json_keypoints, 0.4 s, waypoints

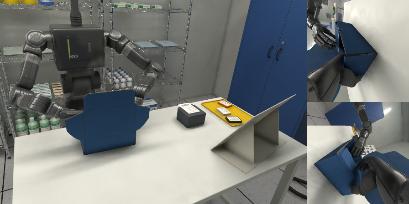R 557 -102 84, 46 31 -83, -9 95 31, 57, tips 15 10 124, 21 81 125, 4 82 125, -12 85 122, -27 83 109. L 570 107 25, 66 3 -75, 3 100 7, 4, tips 12 -38 123, 21 -57 123, 4 -57 124, -12 -57 121, -27 -58 109. Base. Camera 1401 -261 658, -77 45 -45, 47 88 6
{"right": {"points": [501.4, -139.7, 183.4, 560.1, -138.7, 71.9, 553.3, -66.0, 95.4], "thumb": [15.2, 9.6, 124.4], "index": [20.6, 81.0, 125.2], "middle": [4.0, 81.8, 125.4], "ring": [-12.3, 85.0, 121.7], "little": [-27.4, 83.0, 109.2]}, "left": {"points": [491.0, 103.2, 115.5, 570.1, 119.1, 25.9, 569.4, 95.5, 24.2], "thumb": [11.5, -38.2, 123.1], "index": [20.7, -56.7, 123.4], "middle": [3.8, -57.2, 124.3], "ring": [-12.3, -57.1, 121.1], "little": [-26.9, -58.0, 108.6]}, "base": [0.0, 0.0, 0.000]}

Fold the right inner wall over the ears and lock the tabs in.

{"right": {"points": [488.5, -108.0, 160.0, 552.0, -136.1, 55.8, 553.5, -65.1, 62.0], "thumb": [14.7, 11.7, 124.4], "index": [21.5, 78.8, 125.4], "middle": [4.1, 77.6, 125.4], "ring": [-12.3, 75.9, 121.7], "little": [-27.5, 76.0, 109.3]}, "left": {"points": [491.4, 103.5, 103.5, 568.8, 118.1, 12.4, 568.1, 98.2, 10.8], "thumb": [18.7, -64.9, 111.3], "index": [20.5, -46.0, 119.6], "middle": [4.3, -50.9, 121.8], "ring": [-12.5, -54.5, 120.7], "little": [-27.3, -58.5, 108.9]}}
